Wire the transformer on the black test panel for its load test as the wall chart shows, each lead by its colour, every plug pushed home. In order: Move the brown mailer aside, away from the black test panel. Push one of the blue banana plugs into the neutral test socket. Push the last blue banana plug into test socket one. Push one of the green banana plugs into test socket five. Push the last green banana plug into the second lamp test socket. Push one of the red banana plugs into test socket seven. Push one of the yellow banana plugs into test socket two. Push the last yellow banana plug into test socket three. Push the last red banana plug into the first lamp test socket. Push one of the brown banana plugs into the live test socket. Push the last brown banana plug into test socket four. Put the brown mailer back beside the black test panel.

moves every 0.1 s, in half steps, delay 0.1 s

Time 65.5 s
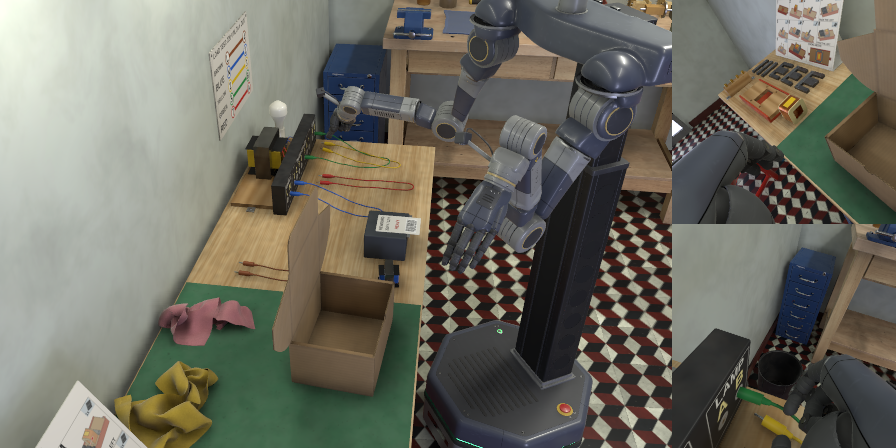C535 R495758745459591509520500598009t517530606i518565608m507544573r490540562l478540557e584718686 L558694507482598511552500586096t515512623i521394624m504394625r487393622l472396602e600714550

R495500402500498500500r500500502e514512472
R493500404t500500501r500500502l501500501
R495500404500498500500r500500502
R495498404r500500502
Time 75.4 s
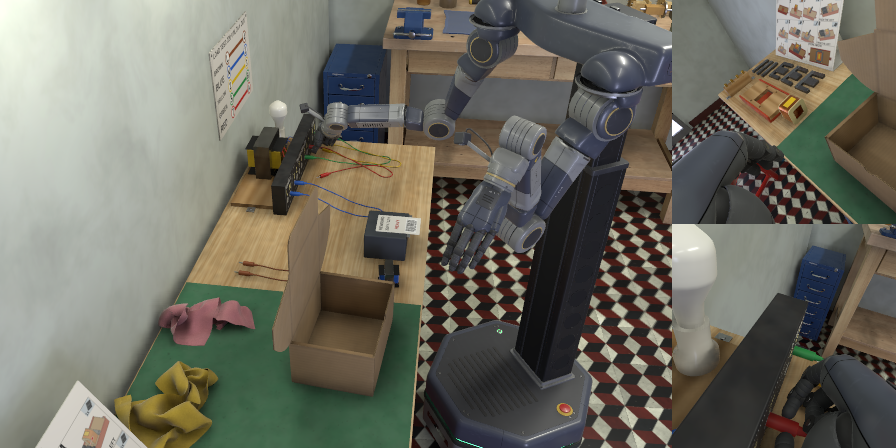C535 R482762733458590508519500598007t515531606i518563608m507545565r490543557l478541552e576715686 L558695507482598511551500586096t515512623i521394624m504394625r487393622l472396602e600714550

R548470503500514498500t502499500m500500507r500497504
R570492509500522500500r500497504l501498505
R570518509500524500500m500500503r500499504l501498503
R556532507500522500500r500501504l501499503
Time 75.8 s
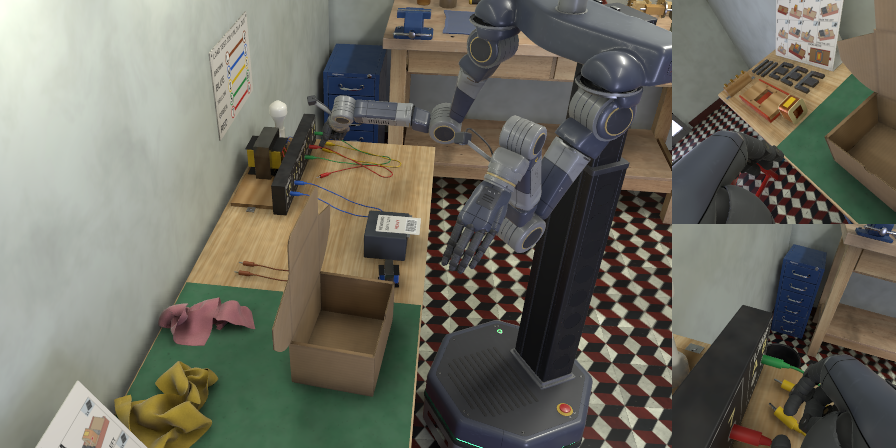C535 R493759735460590513531500595009t517530606i517565608m507544573r490540563l478540557e583719682 L558695507482598511552500586096t515512623i521394624m504394625r487393622l472396602e600714550

R538536505500516500500m500500501r500500502l500500502
R526536502500510500500r500500502e510504498
R514532500l500500501
R506528500
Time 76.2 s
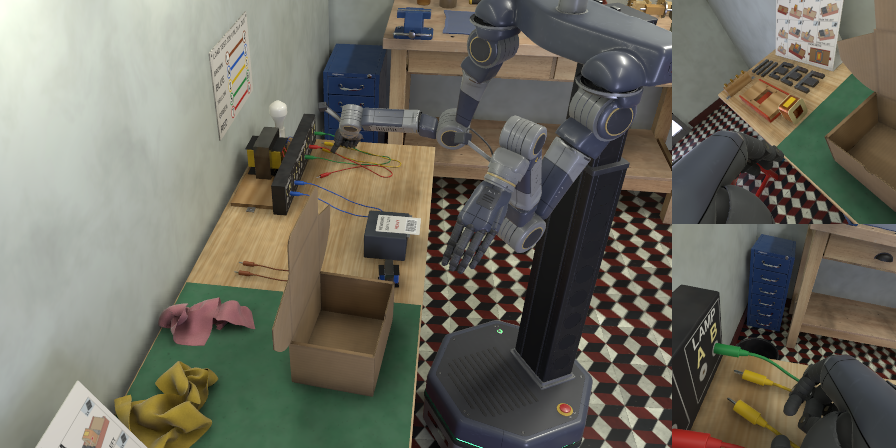C535 R501767736461591517541500591009t517530606i517565608m507543574r490540566l478539559e586720680 L558695507482598511552500586096t515512623i521394624m504394625r487393622l472396602e600714550

R502526498
R502522498
hold
R502502500
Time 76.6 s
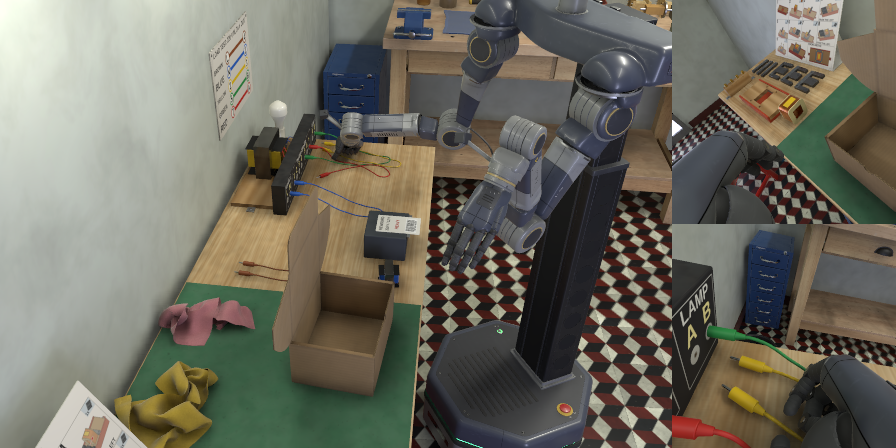C535 R501772736461591517540500591009t518530606i517565608m507544574r490540566l479539560e585720680 L558695507482598511552500586096t515512623i521394624m504394625r487393622l472396602e600714550

R502502500
Ri500499500
Rt500504500i501496500
Rt500505500i501495500
Ri501495500
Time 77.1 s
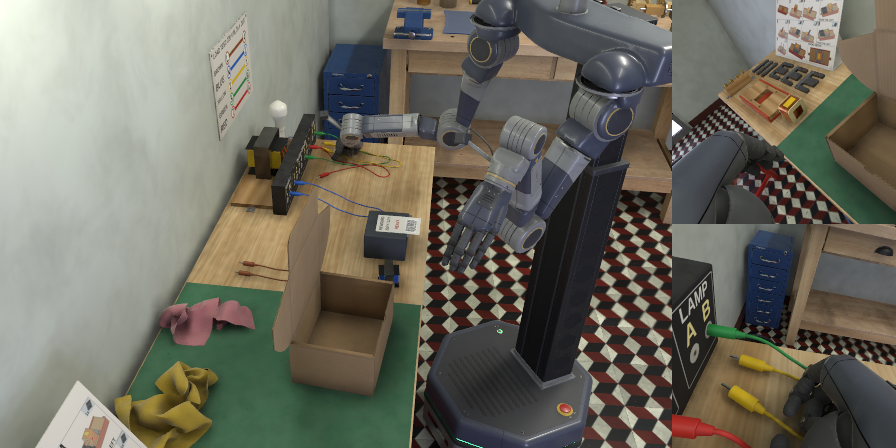C535 R501772736461591517541500591005t518532606i518561608m507544574r490540566l479539560e585720680 L558695507482598511552500586096t515512623i521394624m504394625r487393622l472396602e600714550

Ri500495500
Ri500495500
Rt499502500i500495500
Rt499502500i501495500
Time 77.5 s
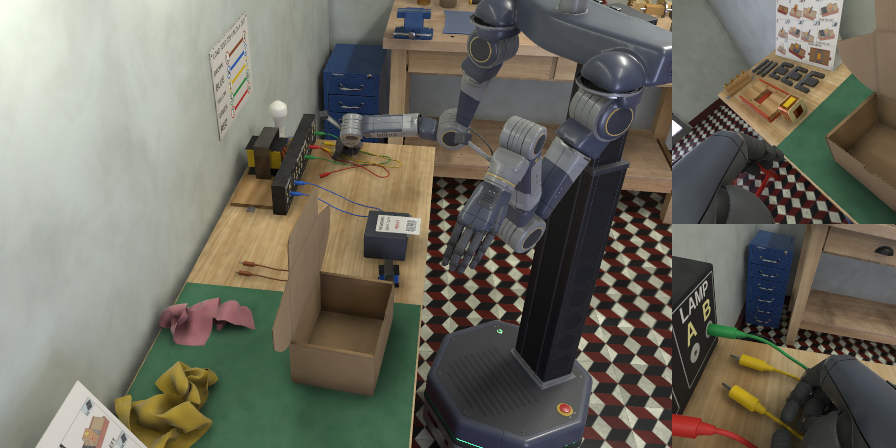C535 R501772736461591517541500591000t518535606i519556608m507544574r490540566l479539560e585720680 L558695507482598511552500586096t515512623i521394624m504394625r487393622l472396602e600714550

Rt499503500i500495500
Rt499503500i500496500
Rt499503500i500496499
Rt500504500i501495499
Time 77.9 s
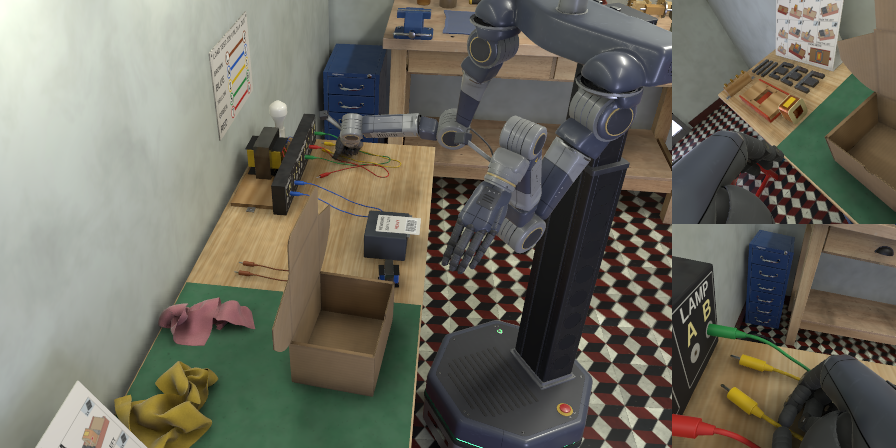C535 R501772736461591517540500591000t518537606i519552608m507544574r490540566l479539560e585720680 L558695507482598511552500586096t515512623i521394624m504394625r487393622l472396602e600714550

Rt500505500
Rt500501499i501498499
Rt500506497i501494496m500500499r500500498l500500498
Rt501509494i502491493m500500497r500500497l501500497
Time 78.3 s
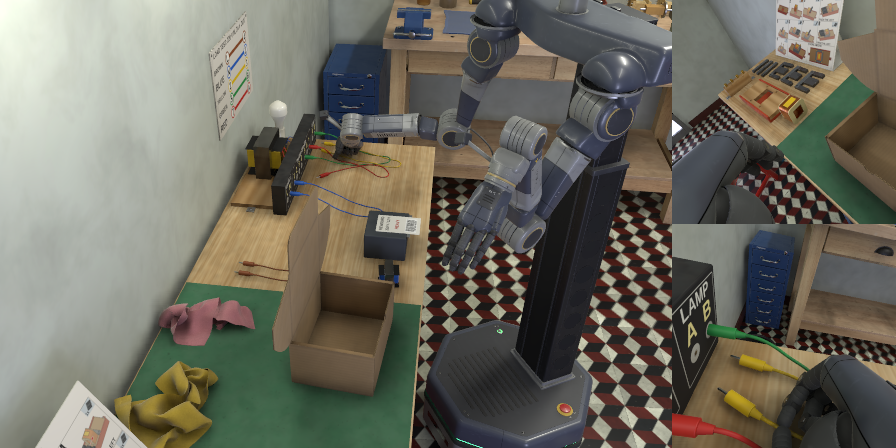C535 R501772736461590517540500591000t518537607i520551609m507544574r490540566l479539560e585720680 L558695507482598511552500586096t515512623i521394624m504394625r487393622l472396602e600714550

Rt501511494i502490493
R506500500m500500497r500500497l501501497
R516492498m500500497r500500497
R526488496m500500497l500500498
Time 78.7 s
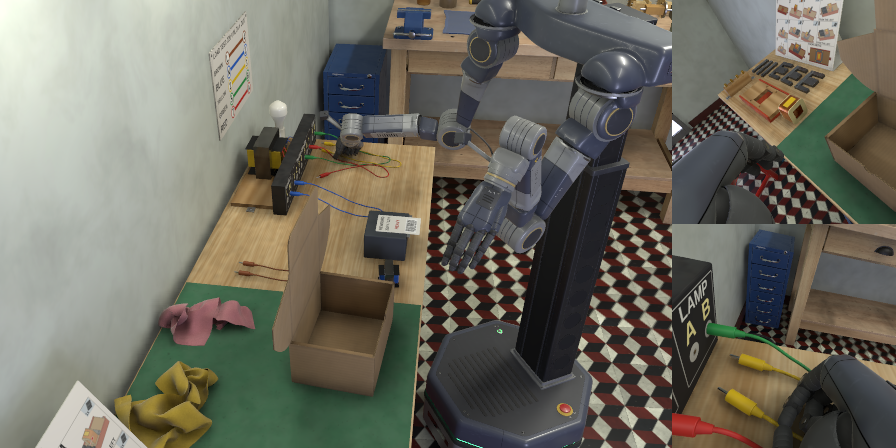C535 R501772736461591517540500591000t518538606i519550607m507544570r490540562l479540556e585720680 L558695507482598511552500586096t515512623i521394624m504394625r487393622l472396602e600714550

R532492494t500507497i501493496m500500497r500500497l500500498
R534500492t500505498i501496497m500500497l500500498
R522500494500500500500m500500497r500500497l500501498
Rm500500497r499501498l500501498
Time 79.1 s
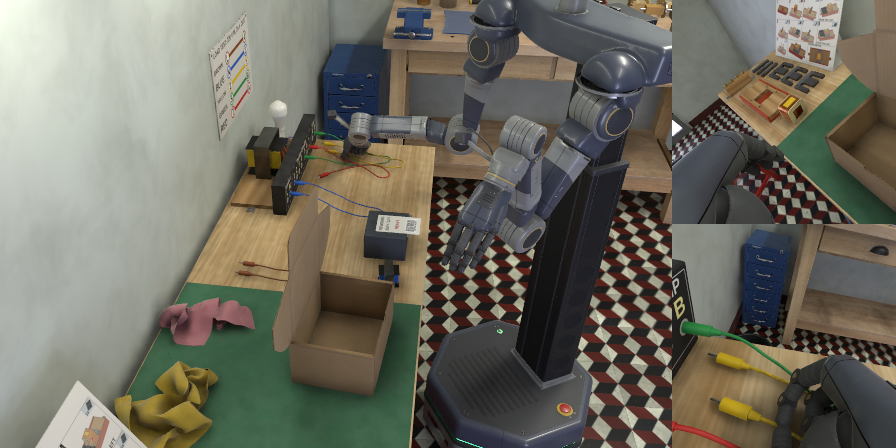C535 R508771734461591517540500591000t518538606i520551608m507544566r491540559l479540553e591722675 L558695507482598511552500586096t515512623i521394624m504394625r487393622l472396602e600714550

Ri500495497m500501498
Rl500501499
Rr500502499
hold
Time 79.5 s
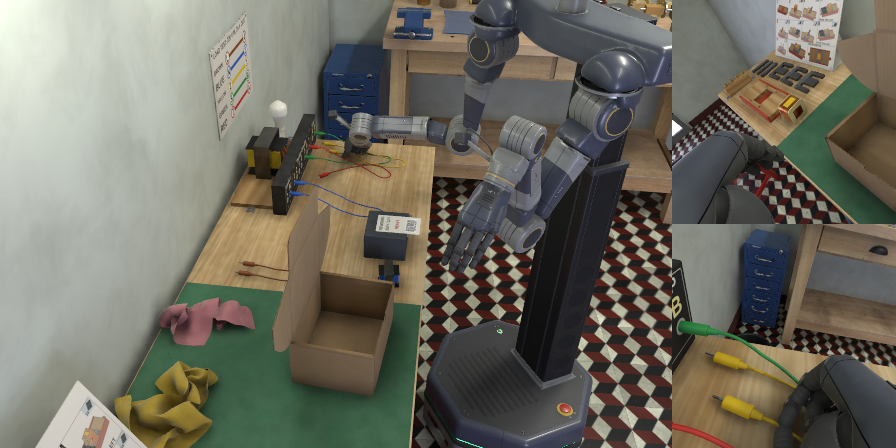C535 R508771734461591517541500591000t518538606i519551608m507545564r490541557l478541552e591722675 L558695507482598511552500586096t515512623i521394624m504394625r487393622l472396602e600714550

Rt500504498i501496497r500501500
Rt500499500i500503499m500498503r500500503l501499503
Rt500493501i499510499m499500506r500499504l500499503
Rt500492501i499512500m500499506r500498507l501498506
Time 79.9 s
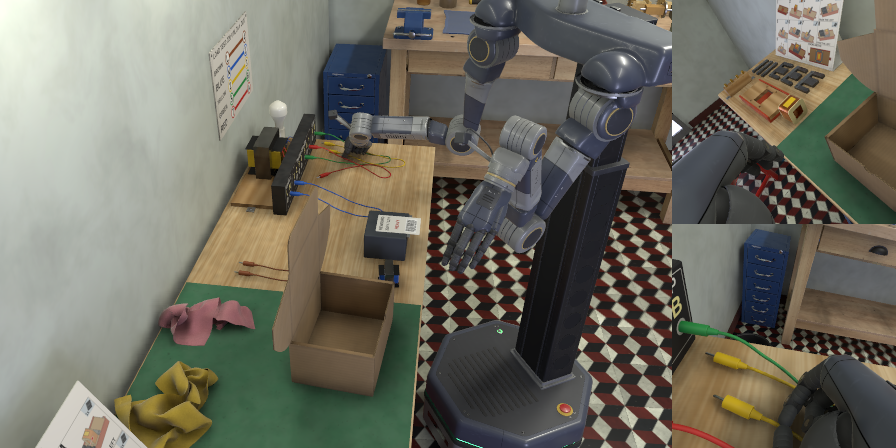C535 R508771734461591517541500591000t518538606i519553608m507544566r490542559l479541553e591722675 L558695507482598511552500586096t515512623i521394624m504394625r487393622l472396602e600714550

Rt500492500i499510500m500500504
Rt500497499m500500502r500499505l500499504
Rt500499500m500500504r500500502
hold
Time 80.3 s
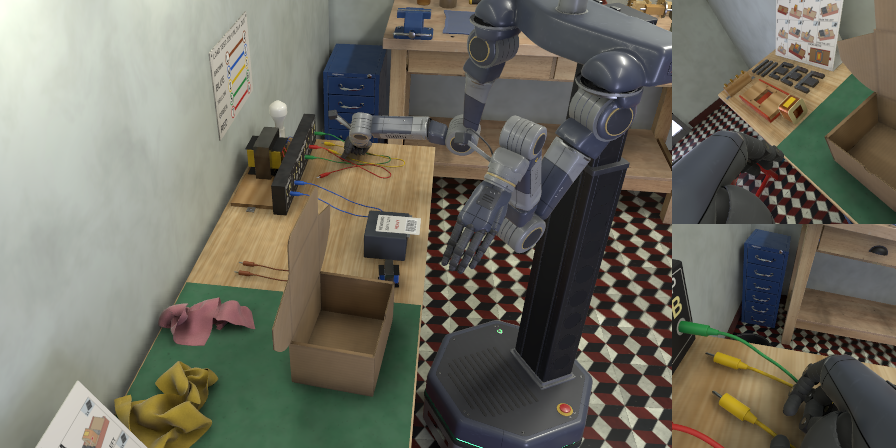C535 R508771734461591517541500591009t518530606i518564607m506544572r490540566l478539559e591722675 L558695507482598511552500586096t515512623i521394624m504394625r487393622l472396602e600714550

R502494500
R502484500
R502472500
R502462500
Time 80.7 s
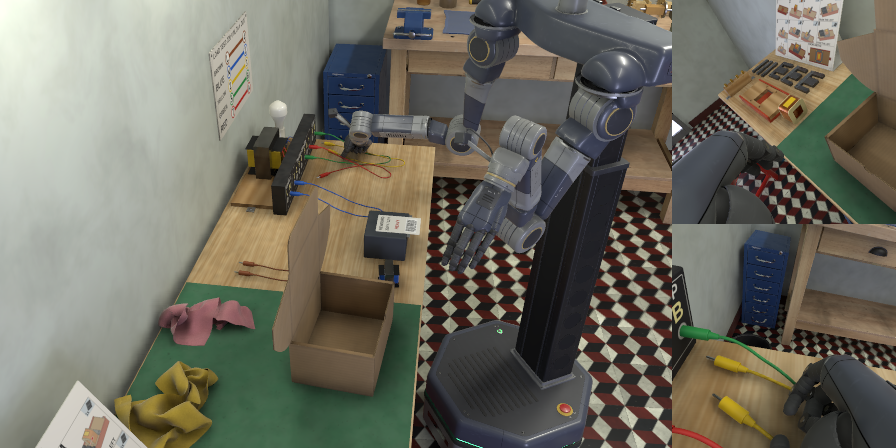C535 R508769734461591517541500591009t518530607i518565607m507543574r490540566l478539559e591722675 L558695507482598511552500586096t515512623i521394624m504394625r487393622l472396602e600714550

R502466500
R502482500
hold
hold
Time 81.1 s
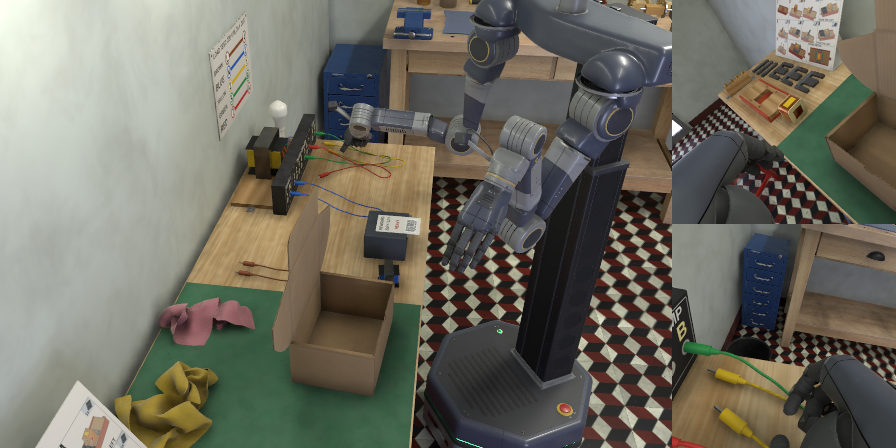C535 R508763734461591517541500591009t518530607i518565607m507543574r490540566l478539559e591722675 L558695507482598511552500586096t515512623i521394624m504394625r487393622l472396602e600714550

R492506512500508500500
R480510526500514500500
R472512530500516500500
R468512522500516500500
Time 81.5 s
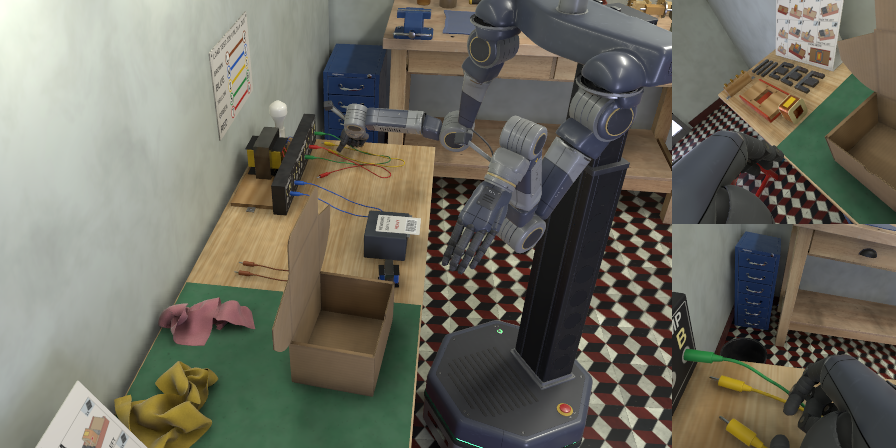C535 R504766739463591520548500588009t518530607i518565607m507543574r490540566l478539559e585720681 L558695507482598511552500586096t515512623i521394624m504394625r487393622l472396602e600714550

R472506502500514500500
R478498484500510500500
R488496484500506500500
R498496492
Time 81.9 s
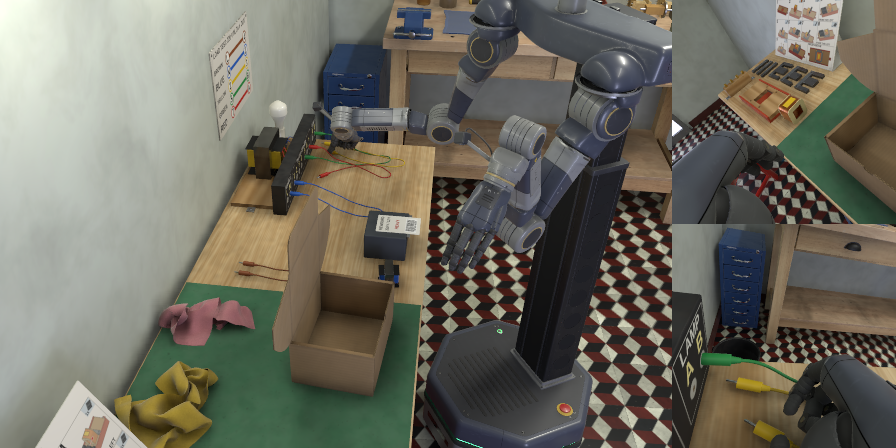C535 R499767738465591523555500583009t518530607i518565607m507543574r490540566l478539559e577717683 L558695507482598511552500586096t515512623i521394624m504394625r487393622l472396602e600714550

hold
hold
R500512502500500502500t500499499e498496508
R498524504
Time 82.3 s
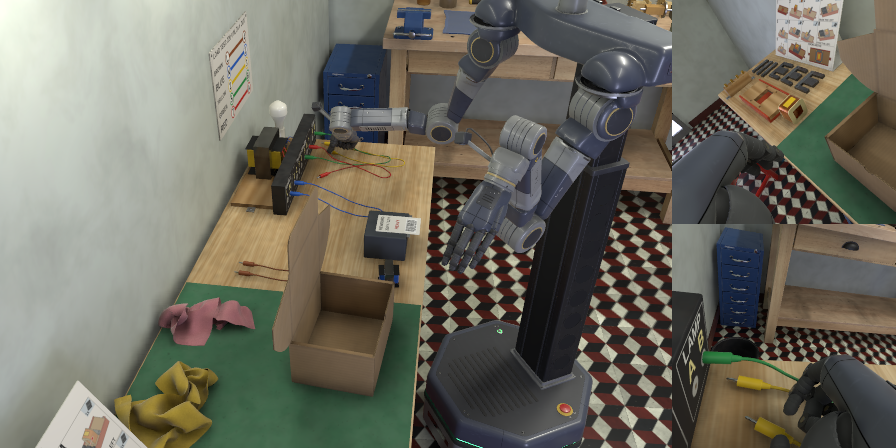C535 R498767738465591523555500583009t518530607i518565607m507543574r490540566l478539559e577717683 L558694507482598511552500586096t515512623i521394624m504394625r487393622l472396602e600714550

R500526504
R502522500
R502512500
Rt500500501
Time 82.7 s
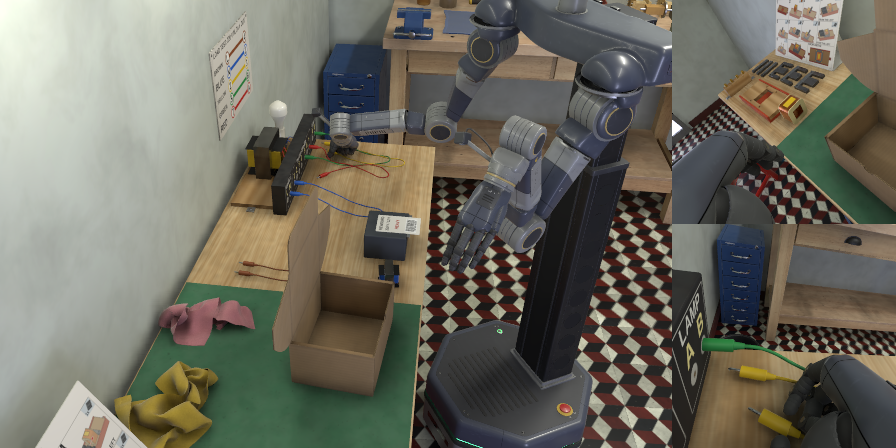C535 R498772739464591523555500583010t518529605i518564607m507543574r490540566l478539559e576716684 L558695507482598511552500586096t515512623i521394624m504394625r487393622l472396602e600714550

Rt500501500i500499500
Rt500504499i500496499m500500497r500500498l501500498
Rt501507498i501493498r500500497
Rm500500497l501501497
Rt500505499m500500497r500500497
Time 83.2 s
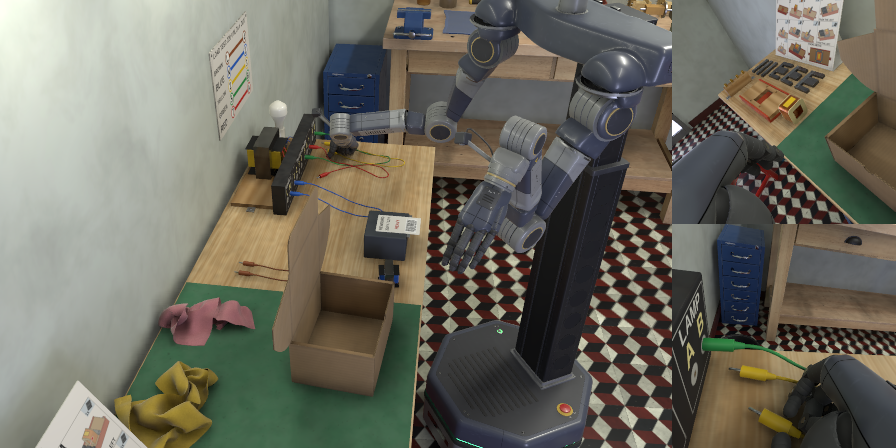C535 R498772739464591523555500583004t518533605i518561606m507543572r490540564l479539558e576716684 L558695507482598511552500586096t515512623i521394624m504394625r487393622l472396602e600714550

R502490498t500502500m500500497r500500497l501500498
R504480498t500500501i500500501m500500497l500500498
R508464498t500500501m500500497r500500497l500500498
R518452496t500501500i500499500r500501498
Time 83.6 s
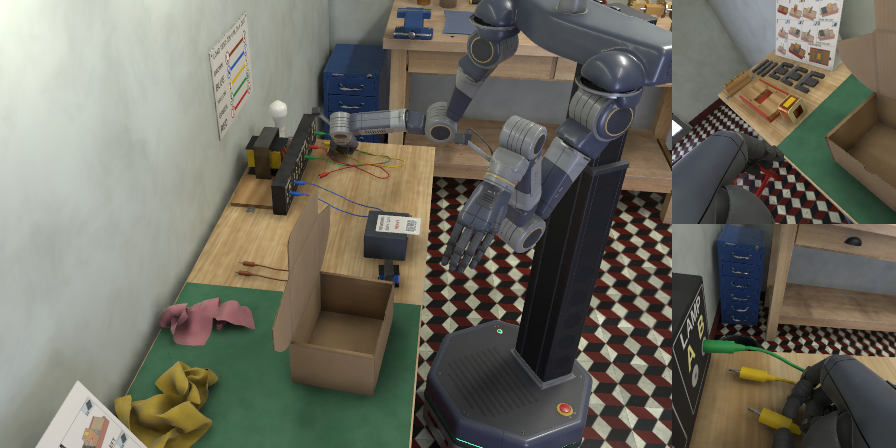C535 R498770738465591523555500583001t518535605i519559607m507543568r490540561l479540555e578717684 L558695507482598511552500586096t515512623i521394624m504394625r487393622l472396602e600714550

R544452489i500498500m500501499l500501499
R570458479t500502499
R588464475498498502500t500503499i500497499r499501500
R594468473498494502500m500500499r499501499l500500499
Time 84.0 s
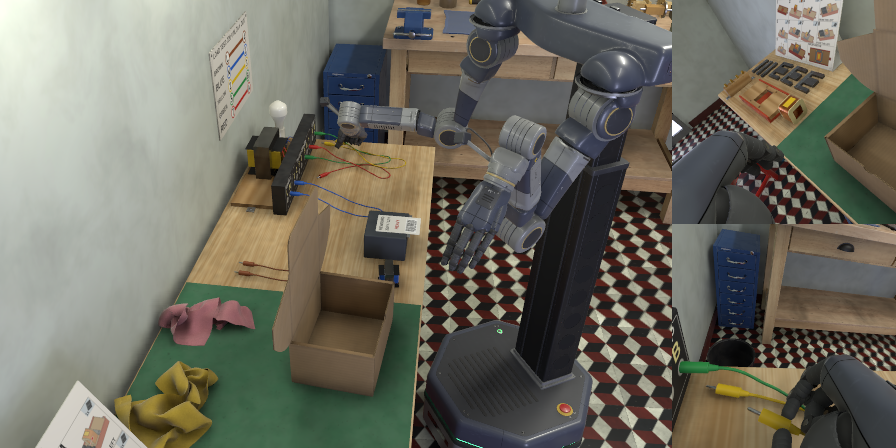C535 R507761736464591523555500583002t518535606i519559607m507544566r490541559l479541553e586720679 L558695507482598511552500586096t515512623i521394624m504394625r487393622l472396602e600714550

R594470473496490502500t500504498i500496498m500500498r500501498l500501499
R592470471494488504500i501496498m500500497r500501498l500501498
R592470467494486504500t500505498i501495498m500501498r500501498
R585470461496484504500m500501498
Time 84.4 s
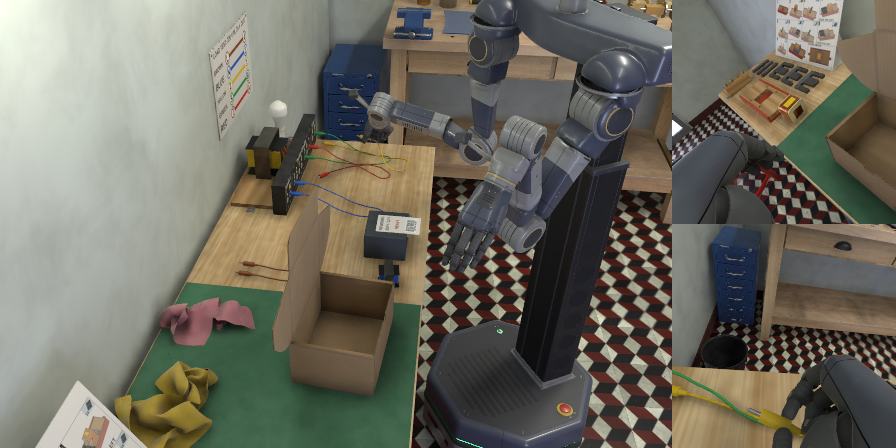C535 R530753729460590516548505588000t518536605i518558607m507544564r490542557l478542552e605724656 L558695507482598511552500586096t515512623i521394624m504394625r487393622l472396602e600714550

R559478439494484504500i501495498
R531486416494484504500t501505498e539478417
R505494406494486504500t501504498e537476433
R489498404492486504500t500502499i500497499e535478453
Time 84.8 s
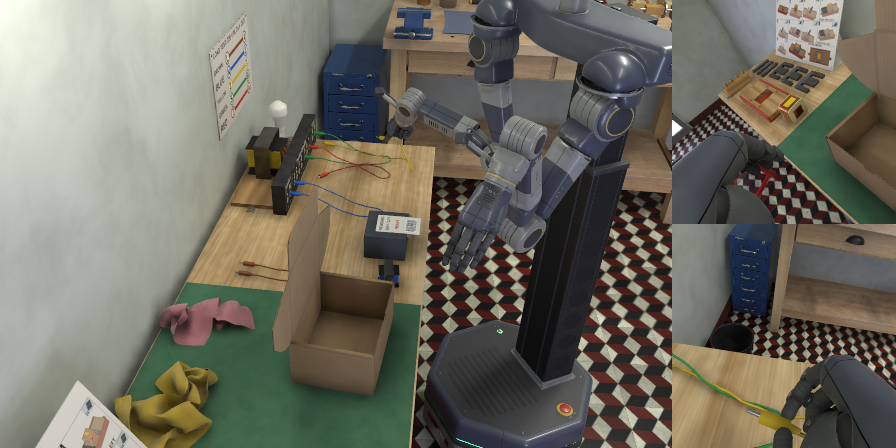C535 R540749714456590507537511592001t518536605i519558607m507545563r490543556l478542551e615720637 L558695507482598511552500586096t515512623i521394624m504394625r487393622l472396602e600714550

R483500402492484504500i500498499m500499501r500500501l501500501
R481502404492484504500t500502500m500499503l501499501
R475504406492484504500r500499502l501499502
R463506415492484502500m500500503
